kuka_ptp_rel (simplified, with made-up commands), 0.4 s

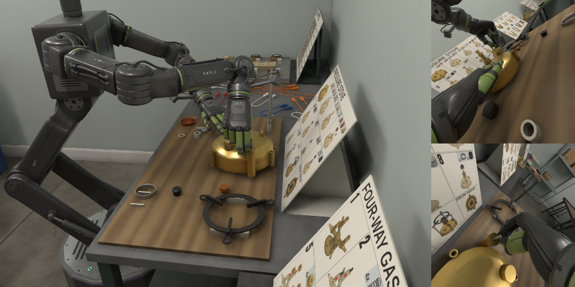R joints 82 42 -85 71 53 -109 123, 553 -399 108, 1 0 -100, -14 -99 0, 0, tips 16 51 117, 22 56 123, 5 54 121, -10 43 56, -22 42 51. L joints 64 13 -90 87 38 -25 30, 474 -169 29, 18 -35 -92, -41 82 -39, 30, tips 55 -104 74, 27 -143 97, 3 -154 102, -18 -146 97, -40 -123 85. Torso joints 375. Base. Camera 493 -1297 601, -2 89 -46, 100 -1 -5

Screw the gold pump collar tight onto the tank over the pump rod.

R: PTP_REL {A1 2.38, A2 -7.79, A3 -2.88, A4 -17.90, A5 8.59, A6 -5.15, A7 13.62}
R: GRIP(11.7)
R: SET_thumb({thumb_x -5.3, thumb_y -27.3, thumb_z 11.5})
R: SET_index({index_x 2.8, index_y 14.3, index_z 6.2})
R: SET_middle({middle_x 1.2, middle_y 12.0, middle_z 6.2})
R: SET_ring({ring_x 0.4, ring_y -1.4, ring_z 6.5})
R: SET_little({little_x 0.7, little_y -2.0, little_z 6.0})
L: PTP_REL {A1 -0.79, A2 0.47, A3 1.36, A4 0.78, A5 -1.98, A6 0.74, A7 0.42}
L: GRIP(14.1)
L: SET_index({index_x -0.2, index_y -0.3, index_z -1.4})
L: SET_middle({middle_x 1.0, middle_y 0.7, middle_z 0.3})
L: SET_ring({ring_x -0.1, ring_y 1.2, ring_z 0.1})
